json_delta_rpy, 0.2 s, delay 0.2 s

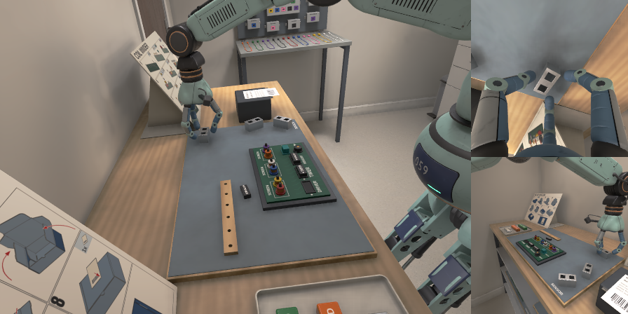R 623 -230 47, -1 0 -100, 99 -12 -1, 53, tips 0 -34 147, 30 18 146, -30 17 147. Base. Camera 546 551 417, -1 -85 -52, -99 7 -9

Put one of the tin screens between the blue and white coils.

{"arm": {"position": {"x": 0.4, "y": 0.0, "z": -2.0}, "grip": 0.13, "thumb": {"thumb_x": 0.0, "thumb_y": 1.4, "thumb_z": 0.1}, "index": {"index_x": -4.3, "index_y": -2.5, "index_z": 0.0}, "middle": {"middle_x": 1.6, "middle_y": -0.7, "middle_z": 0.1}}}
